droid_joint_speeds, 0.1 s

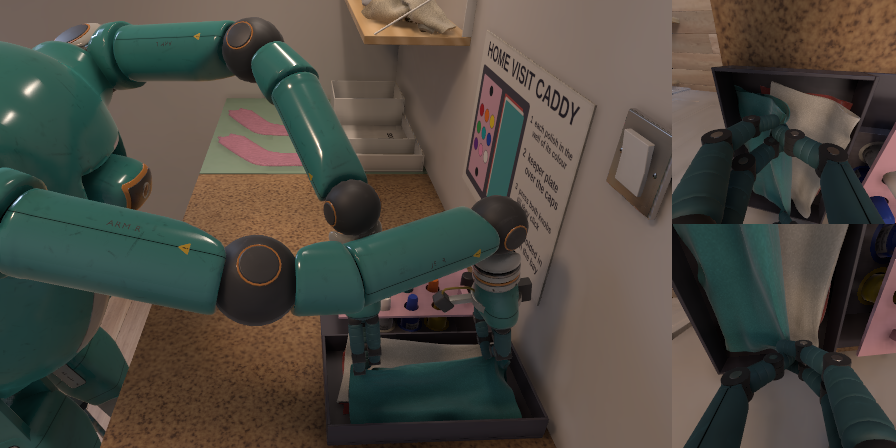R joints 88 27 -40 40 57 -82 -67, 702 -160 851, 20 8 -98, 0 100 8, 0, tips 0 4 142, 12 0 142, -12 5 147. L joints 126 7 -119 62 -51 46 155, 511 -166 845, 11 -18 -98, 2 98 -18, 0, tips 0 -4 141, 12 -13 144, -12 6 143. Torso joints 444. Base. Camera 420 -717 1411, 6 85 -52, 100 -6 3

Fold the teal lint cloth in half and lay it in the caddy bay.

[0.03, -0.07, -0.01, -0.10, -0.01, 0.04, -0.02, 1.00, 0.000, 0.000, 0.000, 0.000, 0.000, 0.000, 0.000, 0.000, 0.000, -0.01, 0.02, -0.01, 0.02, -0.01, -0.02, -0.01, 1.00, 0.000, 0.000, 0.000, 0.000, 0.000, 0.000, 0.000, 0.000, 0.000, 0.000, 0.000, 0.000, 0.00]
